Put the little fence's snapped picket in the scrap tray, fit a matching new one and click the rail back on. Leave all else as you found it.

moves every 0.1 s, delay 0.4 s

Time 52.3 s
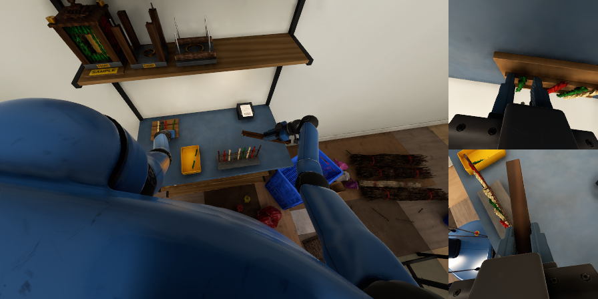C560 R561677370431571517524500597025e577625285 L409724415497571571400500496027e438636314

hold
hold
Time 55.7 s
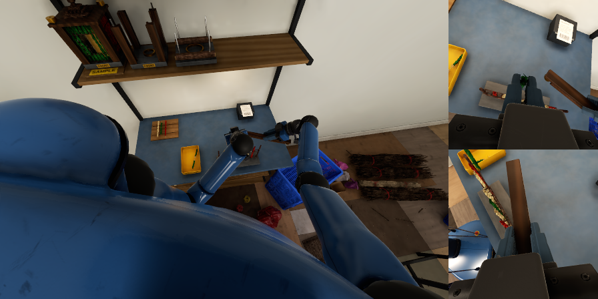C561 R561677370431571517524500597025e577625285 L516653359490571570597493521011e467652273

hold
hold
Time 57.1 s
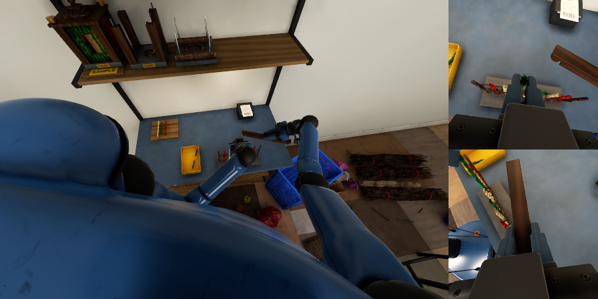C561 R561677370431571517524500597025e578625285 L519671356490571570599500514011e464653270

hold
L500499500
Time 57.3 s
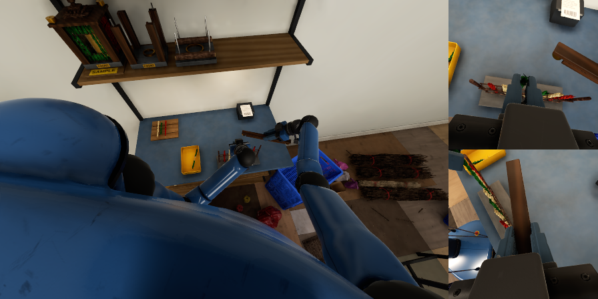C561 R561677370431571517524500597025e577625285 L519673356490571570599500514011e463653269

hold
hold
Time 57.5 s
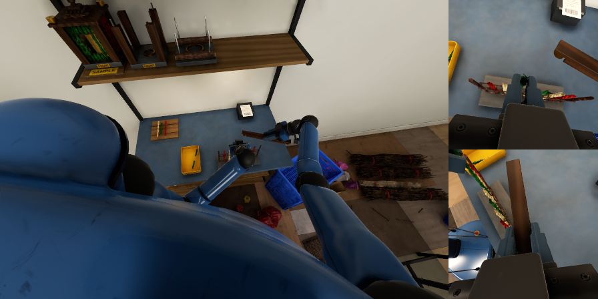C560 R561677370431571517524500597025e578625285 L519675356490571570599500514011e463653269

hold
L500499500
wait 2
L500509500
L500519499
L500526499
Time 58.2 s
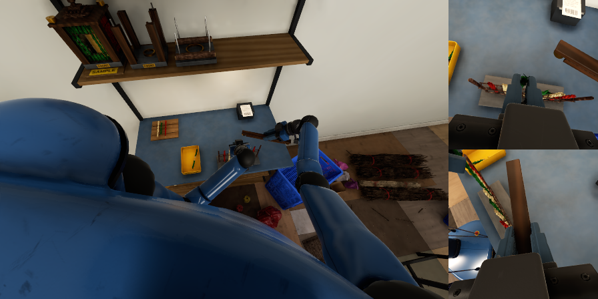C561 R561677370431571517524500597025e578625285 L519674356490571570599500514011e463653269

L500528500
L500526500
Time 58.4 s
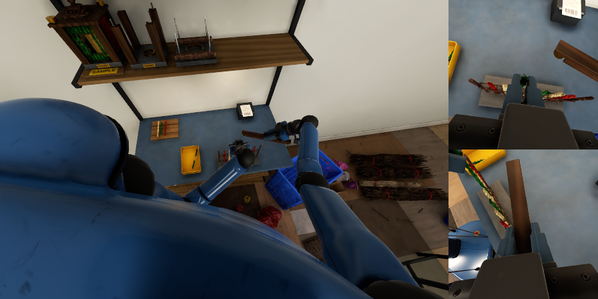C561 R561677370431571517524500597025e578625285 L519675356490571570599500514011e463653269

L500523499
L500517499500500500500
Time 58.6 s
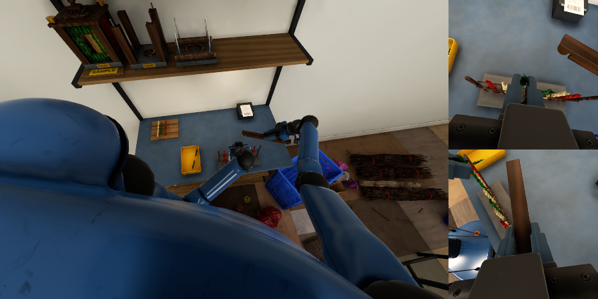C560 R561677370431571517524500597025e578625285 L519680356490571570599500514011e462653269

L500511500
L500509500
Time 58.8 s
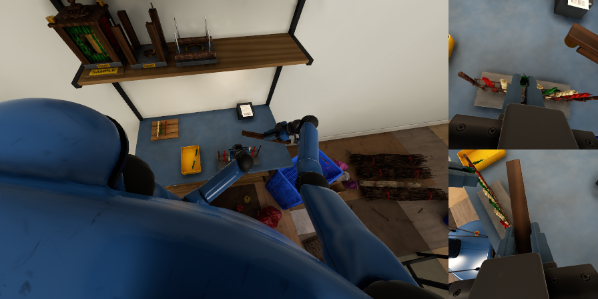C560 R561677370431571517524500597025e578625285 L519686357490570570599500514011e461653268

L500508500
L500504500
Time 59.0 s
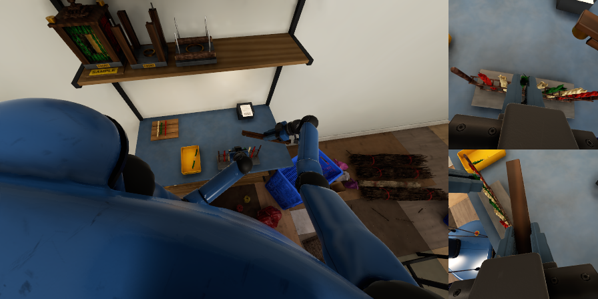C561 R561677370431571517524500597025e578625285 L519691356490571570599500514011e461653268

hold
L500500499
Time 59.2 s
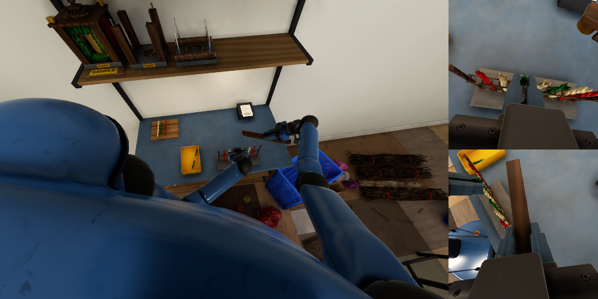C561 R561677370431571517524500597025e578625285 L519693356490570570599500514011e461653268

hold
hold
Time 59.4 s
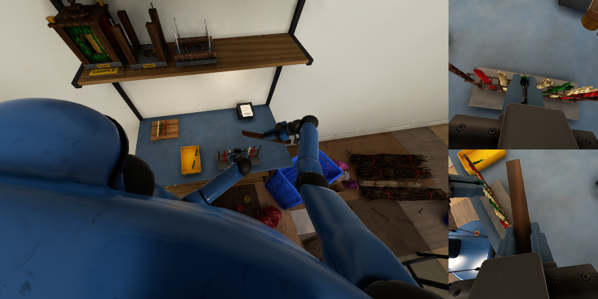C560 R561677370431571517524500597025e578625285 L519695356490570570599500514011e461653268

hold
L500500500500500500510
hold
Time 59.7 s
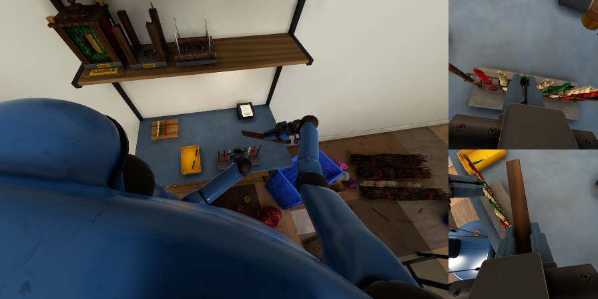C560 R561677370431571517524500597025e578625285 L519695356490570570599500514011e461653268

hold
L500500500
R493499497500498500500 L500499497
R480499493500494499500 L501498491
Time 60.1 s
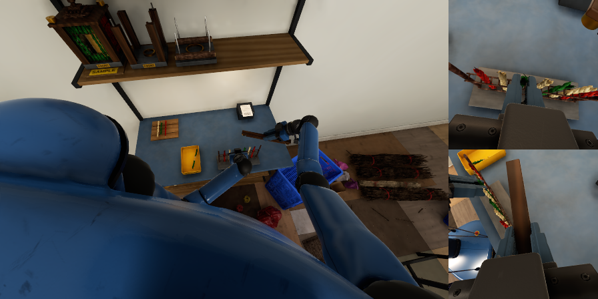C560 R561677370431571517524500597025e578625285 L519695356490570570599500514011e461653268

R465500488500489499500 L502496484
R453500483500486499500 L503494479
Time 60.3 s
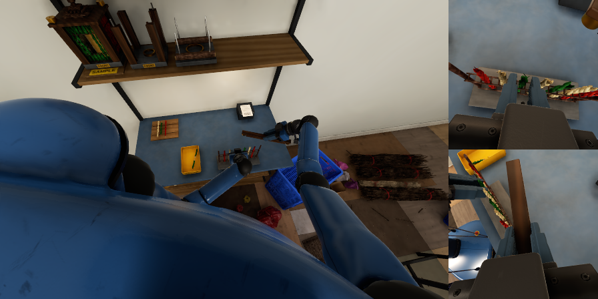C560 R561677370431571517524500597025e577625285 L519695356490570570599500514021e461653268

R447499481500484500500 L500491474500501500500
R447499481500484501500 L496485469500503500500
